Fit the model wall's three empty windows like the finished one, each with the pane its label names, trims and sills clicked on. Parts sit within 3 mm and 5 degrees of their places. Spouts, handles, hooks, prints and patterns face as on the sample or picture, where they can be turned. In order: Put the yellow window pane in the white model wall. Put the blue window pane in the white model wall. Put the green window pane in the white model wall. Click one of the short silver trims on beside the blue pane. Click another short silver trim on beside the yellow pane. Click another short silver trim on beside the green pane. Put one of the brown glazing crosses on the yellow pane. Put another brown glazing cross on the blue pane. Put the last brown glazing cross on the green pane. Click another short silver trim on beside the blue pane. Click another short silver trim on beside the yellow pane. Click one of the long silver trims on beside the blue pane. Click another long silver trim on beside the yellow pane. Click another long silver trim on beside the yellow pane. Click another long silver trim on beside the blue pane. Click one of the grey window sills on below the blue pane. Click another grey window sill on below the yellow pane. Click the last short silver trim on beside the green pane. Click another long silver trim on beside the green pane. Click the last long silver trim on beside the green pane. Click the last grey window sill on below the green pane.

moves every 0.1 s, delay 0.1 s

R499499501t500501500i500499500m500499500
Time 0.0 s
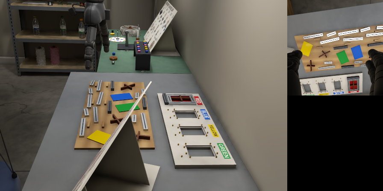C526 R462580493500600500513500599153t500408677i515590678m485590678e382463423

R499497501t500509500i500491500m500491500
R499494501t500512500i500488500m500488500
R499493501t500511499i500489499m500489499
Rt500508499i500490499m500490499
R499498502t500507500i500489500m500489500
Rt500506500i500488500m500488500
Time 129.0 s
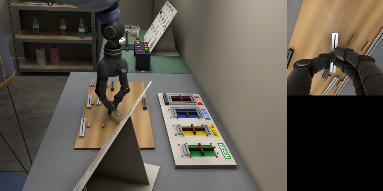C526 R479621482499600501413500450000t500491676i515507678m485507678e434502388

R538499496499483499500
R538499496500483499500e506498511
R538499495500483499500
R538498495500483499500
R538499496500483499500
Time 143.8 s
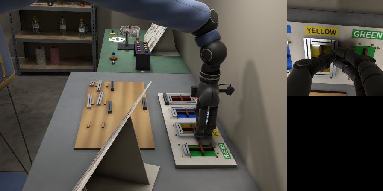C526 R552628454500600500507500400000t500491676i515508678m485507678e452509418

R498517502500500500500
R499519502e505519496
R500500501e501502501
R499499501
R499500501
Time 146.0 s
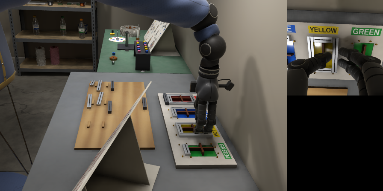C526 R551623455500600500503500400014t500481676i515517678m485517678e451506416

R473496519500516500500
R466499524500518501500
R463499526500518501500
R462499527500517500500
R462499526500517501500
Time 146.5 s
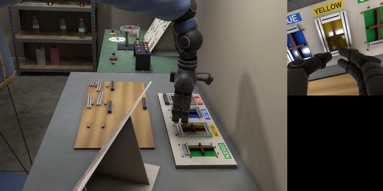C526 R535622467501600500471500404013t500481676i515517678m485517678e447505408

R462499526500518501500
R462499527500518501500e498503494
R462499527500517501500
R462498527500517501500e499501498
R462498527501518501500e497489503
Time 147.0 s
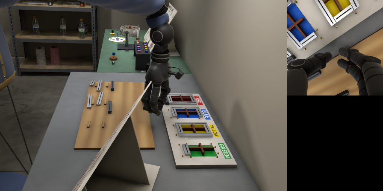C526 R514622481501600499442500419013t500481676i515517678m485517678e445505403

R462499526500518501500e498489505
R462499526500517501500e501499503
R462499526500517501500e503505502
R463499526500517501500e504505503
R462499527500518501500e505505505
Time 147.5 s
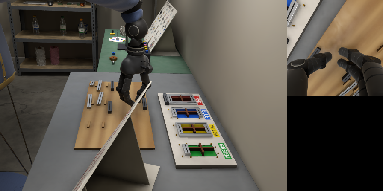C526 R494622495501600499418500443013t500481676i515517678m485517678e444502405

R462499527500518501500e505504507
R462499526500517500500e503494512
R462500526500517500500e501486517
R462501527500518501500e504493517
R465503524501518501500e506503513
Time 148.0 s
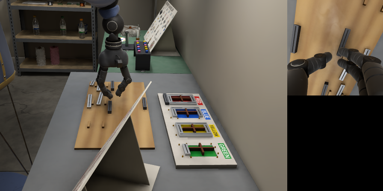C526 R474622510501600499404501473013t500481676i515517678m485517678e446499412

R470506521501517501500
R479506515500514501500
R487505510500510501500
R494502505500506501500
hold
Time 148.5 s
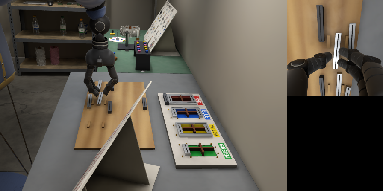C526 R462626519500600500400500499013t500481676i515517678m485517678e450501418

R499499500
hold
hold
hold
R500502501
R500505501500499499500
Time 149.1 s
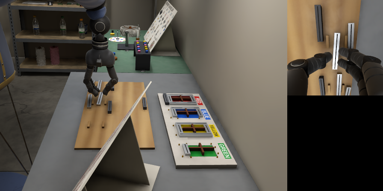C526 R462626518500600500400500499013t500481676i515517678m485517678e450501418

R500507501
R499506501t500503500i500496500m500496500
R499505501t500504500m500495500
R499503501t500504500i500495500m500495500
Rt500504500i500495500m500495500
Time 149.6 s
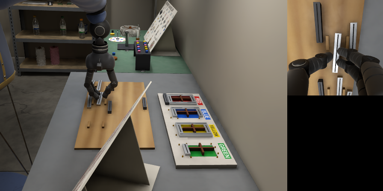C526 R462629518500600500400500499007t500484676i515514678m485514678e451504419

Rt500504500i500495500m500495500
Rt500504500i500495500m500495500
Rt500504500i500495500m500496500
Rt500500501i500499500m500499500
R500500501500500500500t500504498i500496498m500496498
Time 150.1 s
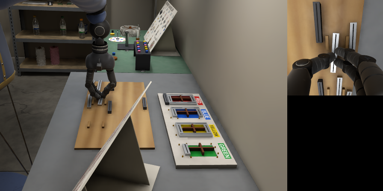C526 R462629518500600500400500499000t500490676i515509678m485508678e451504419

Rt500509495i500491496m500491496
Rt500514493i500488495m500488495
Rt500513494
R499497501
R499494501
R499490501
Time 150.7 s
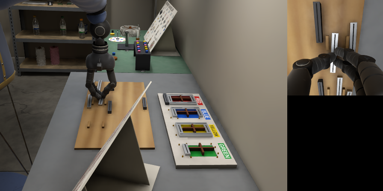C526 R462629518500600500400500499000t500490676i515507678m485507678e451504419

R500487500500501500500
R504485499500504500500
R509485497500508500500
R518488494500513500500
R527491491500517500500
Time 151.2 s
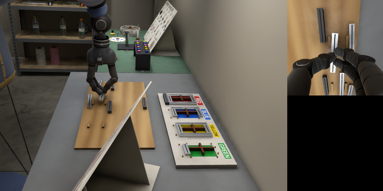C526 R464623517500600500400500505000t500490676i515507678m485507678e449501416

R532495488499518500500e499504492
R536498487499518500500e500505494
R537499487500517500500e498500496
R537499486500517499500e496490502
R537498486499518499500e497491502
